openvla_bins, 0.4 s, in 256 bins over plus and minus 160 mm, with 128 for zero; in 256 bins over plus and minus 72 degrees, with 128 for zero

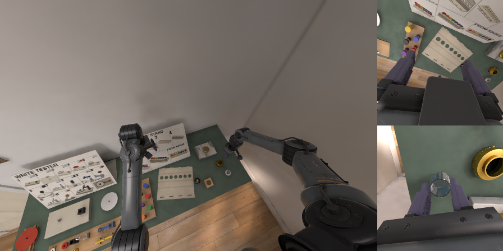R 306 221 981, 0 57 82, -84 44 -30, 39. L -227 148 670, 0 57 82, 84 -44 30, 94. Base. Camera 1792, 0 -57 -82

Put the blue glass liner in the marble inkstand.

121 106 99 128 128 128 89 128 128 128 128 128 128 255 128 128 128
